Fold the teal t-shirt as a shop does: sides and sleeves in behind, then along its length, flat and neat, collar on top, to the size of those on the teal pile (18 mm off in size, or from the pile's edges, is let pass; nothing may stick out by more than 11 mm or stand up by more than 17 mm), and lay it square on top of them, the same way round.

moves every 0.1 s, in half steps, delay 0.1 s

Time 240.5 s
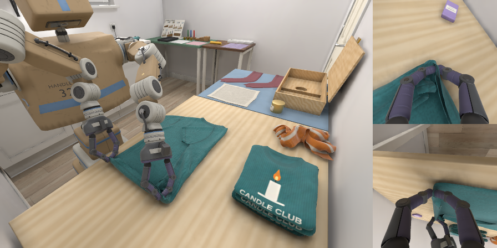C534 R432609359525586455562521575000t500489644i500506642e397512358 L482609322512574434415473454000t500511644i500495642e466542422

R498500500 L496500502
hold
R498498502
hold
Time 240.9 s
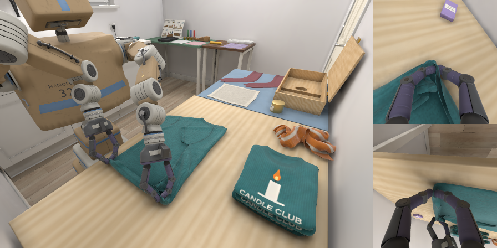C534 R432610358525586455563521575000t500489644i500506642e397512358 L482609321512574434415473454000t500511644i500495642e466542422

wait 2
R494494500 L494492504500502500500
R490492495t500513493i500483491 L488490503500504500500t500488494i500516491
R490492495t500494500i500506501 L488492503t500506500i500493501
R492496496t500481502i500523504e494492498 L490496501500504500500t500519502i500476504
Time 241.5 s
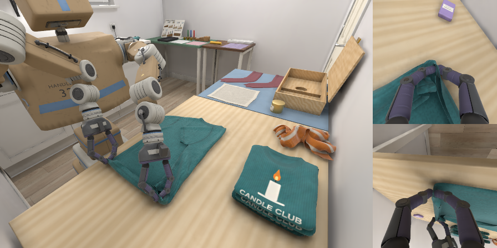C534 R431609358525586455563521575001t500488644i500506642e396512357 L480608321511574434414473456001t500512644i500495642e466541422

R494500498t500479502i500528504e498494504 L492498502t500521502i500472504
R494500498i500521503e498494504 L492500502500504500500t500515502i500479503
R494502496t500495500i500509501e498498500 L492502502t500505501i500491501
R494502496e498502496 L494502500500504500500i500496501
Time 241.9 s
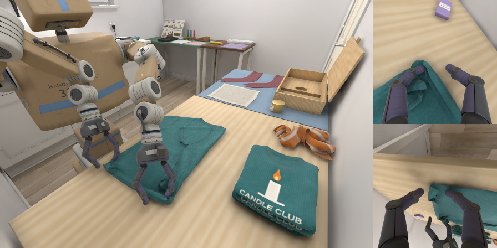C534 R430610356525586455563521575047t500468646i500531646e396510358 L479609321509574434413473458046t500532646i500470646e466542422

R494500498 L494500500
R494498496 L492500502500504502500
R494498496 L492498502
R494498498i500499500 L494498502498504500500
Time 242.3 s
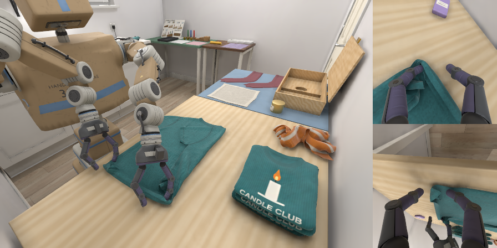C534 R429610355525586455563521575047t500468646i500532647e395510357 L477609320507574433412473460048t500532646i500468647e465543421

R496498498
R498498500 L498498504
Li500501500
hold
hold
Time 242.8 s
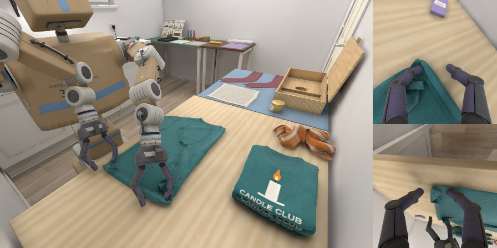C534 R429610355525586455563521575046t500468646i500531647e395510357 L477609320507574433412473461047t500532646i500468647e465543422

R498496502 L494492506
R498494502 L492488508
hold
hold
hold
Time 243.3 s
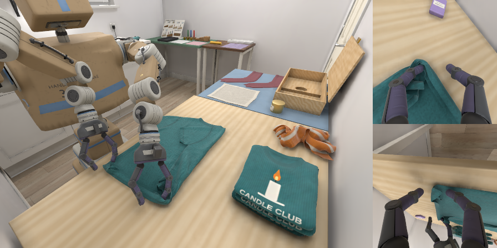C534 R428610355525586455563521575046t500468646i500531647e395510357 L476608321507574433412473461047t500532646i500468647e466541422

L498496504
Re503516484
Re504528472
Re504530472
hold
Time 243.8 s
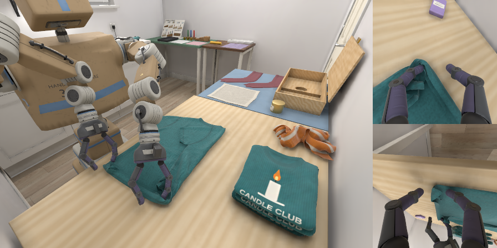C534 R428610355525586455563521575046t500468646i500531647e395514353 L476608321507574433412473461047t500532646i500468647e466541422

hold
hold
B500498499
B502490496
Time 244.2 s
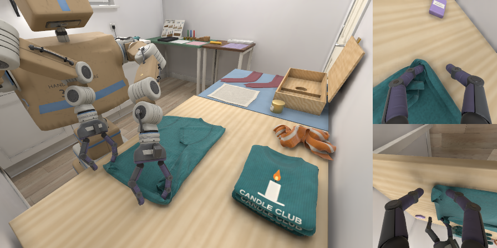C534 R428610355525586455563521575046t500468646i500531647e395514353 L476608321507574433412473461047t500532646i500468647e466541422

B504479492
R496498496 B505472489
B504477491
hold
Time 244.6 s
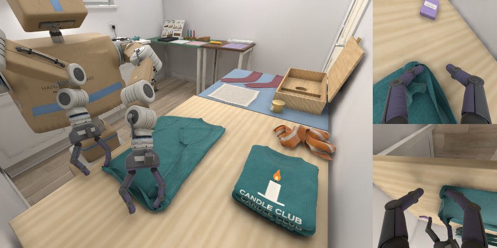C534 R422610346524586454565521573046t500468646i500531647e388514344 L468608311505574433411473464047t500532646i500468647e461541412

hold
hold
hold
hold
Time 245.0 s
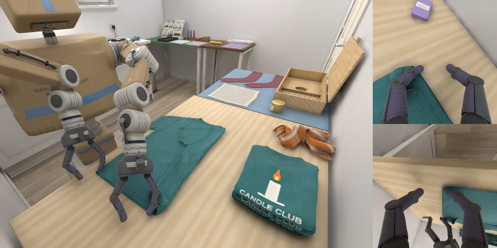C534 R421610346524585454565521573046t500468646i500531647e388514344 L468608310505574432411472464047t500532646i500468647e461541411

hold
hold
hold
R498496502t500490500i500510500 L500494504t500509500i500491500
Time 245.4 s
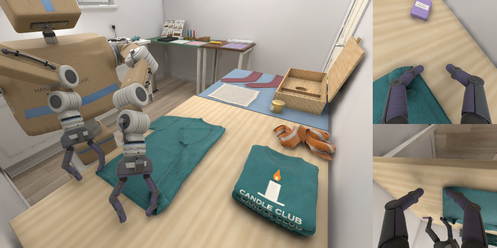C534 R421610345524586454565521573046t500468646i500531647e387514344 L467608309505574433411473464047t500532646i500468647e460541411

R498494502e498490506 L498490504t500512500i500489500
R500490502e495482510 L498484504
R500486502i500504500e493480510 L500478504
R498484502e492480506 L500470506500498502500
